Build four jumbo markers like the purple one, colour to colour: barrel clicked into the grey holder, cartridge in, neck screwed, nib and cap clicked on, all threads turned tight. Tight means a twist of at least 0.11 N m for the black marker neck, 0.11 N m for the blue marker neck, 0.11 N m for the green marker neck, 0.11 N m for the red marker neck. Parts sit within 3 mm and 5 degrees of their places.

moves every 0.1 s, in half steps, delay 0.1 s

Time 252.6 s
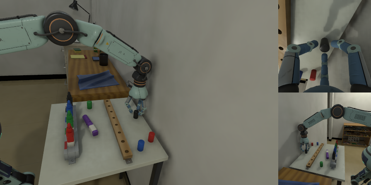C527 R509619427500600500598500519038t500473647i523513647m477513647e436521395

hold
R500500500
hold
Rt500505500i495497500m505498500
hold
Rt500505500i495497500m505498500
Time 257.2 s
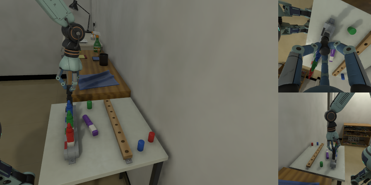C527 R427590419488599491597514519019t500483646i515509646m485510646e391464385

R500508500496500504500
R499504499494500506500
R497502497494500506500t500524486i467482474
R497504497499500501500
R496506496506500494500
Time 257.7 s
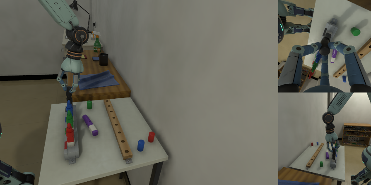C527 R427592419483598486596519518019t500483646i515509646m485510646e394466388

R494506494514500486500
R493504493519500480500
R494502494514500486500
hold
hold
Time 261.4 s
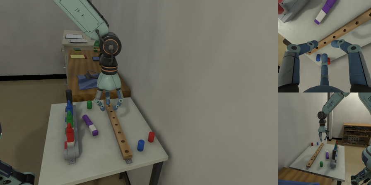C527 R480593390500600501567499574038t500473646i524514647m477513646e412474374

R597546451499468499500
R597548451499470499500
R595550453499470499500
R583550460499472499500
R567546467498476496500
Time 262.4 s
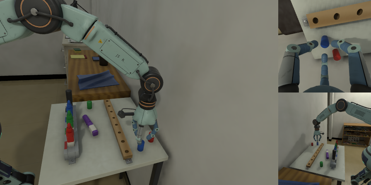C527 R515613372500600500532500595038t500473646i524514647m477513646e439508367

hold
R501520501
R501538501
R501540501
R501528501
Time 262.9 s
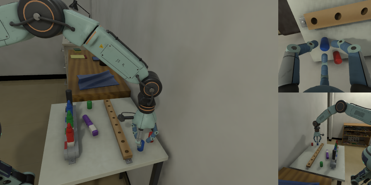C527 R515618372500600500532500595038t500473646i524514647m477513646e440510367

R500516500
hold
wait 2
Rt500505500i495497500m504498500
hold
hold
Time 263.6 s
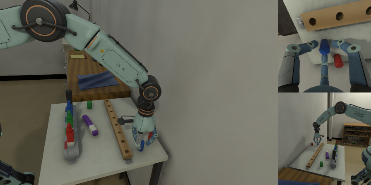C527 R515621372500600500532500595037t500474646i523513647m477513646e441513367

Rt500505500i495497500m504498500
Ri495497500
Rt500504500i495497500m503498500
Rt500499500i499500499m504498500
Rt500510496i487493493m512493494
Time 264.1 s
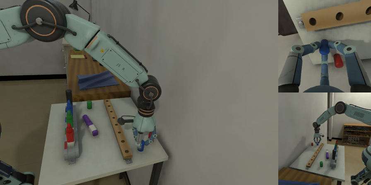C527 R515621372500600500532500595024t500480647i516510648m482510647e441513367

Rt500520489i475486483m523487485
Rt500522488i474485482m524486483
Rt500519490i476486485m522488486
R500496500t500518491i477486485m521488487
R496488502
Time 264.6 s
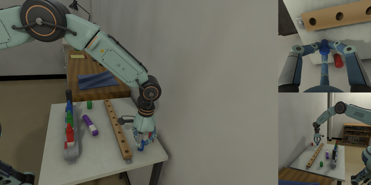C527 R515621372500600500532500595020t500482646i515509646m484510645e441513367

R493476502m521487487
R476464508
R451450517
R426442526
R406442532501498501500t500521489i474485482m524486484
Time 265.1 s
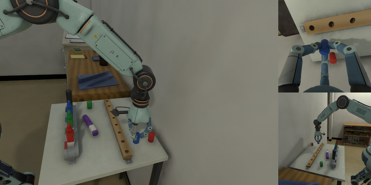C527 R507611375501600500533500595020t500482646i515509646m484509645e436503368

R396444533t500523487i471483479m527484481
R393448533t500525485i468482476m529483478
R390452536
R390454536
R390456536i469481476
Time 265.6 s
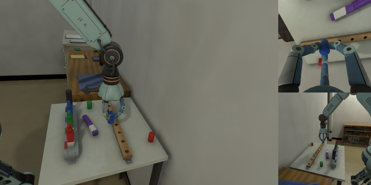C527 R478597384501600500532500595019t500483645i515509646m484509645e417477372

R390456536
R388458536
R388460536
R392466535
R403476532
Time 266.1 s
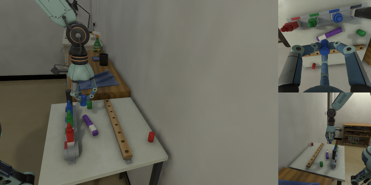C527 R448585394501600500532500595019t500483645i515509646m484509645e393461373

R424490527
R452504518
R475510509t500523487i472483479m527484481
R492506503t500517491i478486485m521487487
hold
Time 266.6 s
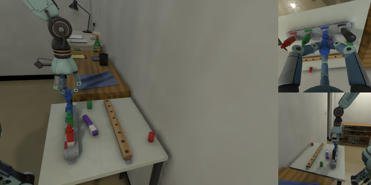C527 R433585399500600500532500595019t500483645i515509646m484509645e382457371

hold
Rt500518491
R503504503497500506500
R509512508492500514500
R513520510488500519500
R510524507489500517500
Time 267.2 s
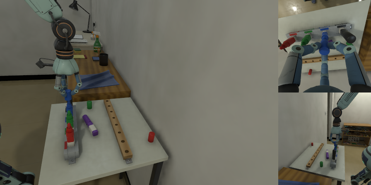C527 R433586400495600497532504595020t500482646i515508646m484509645e386458374

R506522503492500514500
R504518501495500511500
R503512500496500507500
R501508501497500506500
R499506501497500506500
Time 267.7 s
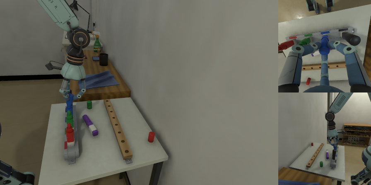C527 R435591401482598490530515594020t500482646i515508646m484509645e395464379

R499504499496500507500
R496502496
R496504499501500499500
R494506497507500487500t500520489i476485484m522486485
R491506495512500476500t500522487i473484481m525485482
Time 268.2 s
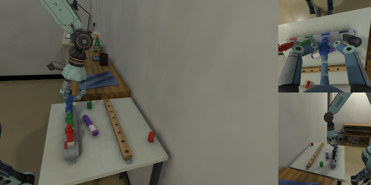C527 R434592400479597488530518594020t500482646i515508646m484509645e397465380

R493504496514500477500t500525485i471482478m528483479
R496500499i469482476m529482478
R500500500t500520489i475485483m523486485
Rt500518491i478486486m520487487
hold
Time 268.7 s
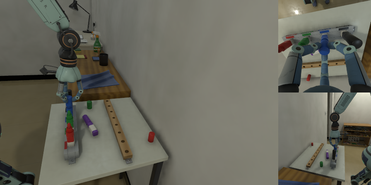C527 R433593400492600496531507595019t500482646i515508646m484509645e392462377

R499502499501500496500t500521488i474484482m524485483
R496506499505500489500t500522488i473484481m525485483
R496512499505500489500
R499516499503500494500
R500520500501500499500
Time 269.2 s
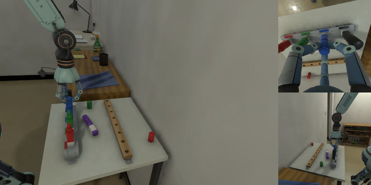C527 R433594400498600498532502595020t500482646i515508646m484509645e390461376

R500526500t500524486i471483479m526483481
R499528499t500526484i467482474m530482477
R500526500t500529482i465480471m533481474
R500516500t500530481i464480469m535480472
R500500500
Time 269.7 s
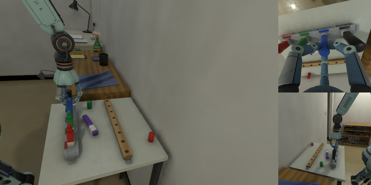C527 R433596400499600499532501595019t500482645i515508645m484509644e392461377

R500494500
R500496500
Rt500526485i469482476m530483478
Rt500525486i470483477m529484479
Rt500528483i466481473m532482475
Rt500515493i481489489m518490490
Rt500501500i499500500m501500500
Rt500498500i501501500m498501500
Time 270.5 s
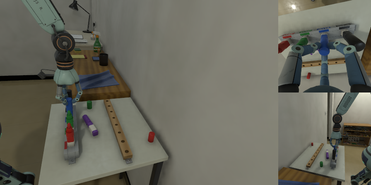C527 R433596400499600499532501595020t500481646i515508646m484509645e391461376

R500496500t500496500i503502500m497502500
R500488500t500494499i506504499m495503500
R500476500t500494500i507505500m494504501
R502458507i505503500m496502501
R505438524i503502501m498501501
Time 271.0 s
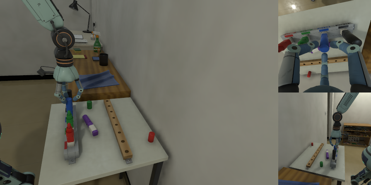C527 R433591400499600499532501595035t500474646i522513646m478513646e388460375

R514446552
R525480587500500500500
R531514607501500499500
R531540610
R526562600
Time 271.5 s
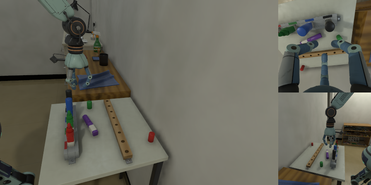C527 R439585420500600499532501595038t500473646i524514646m477513647e389461380

R522580587
R518590568
R512592542
R506578523504500498500
R503556508
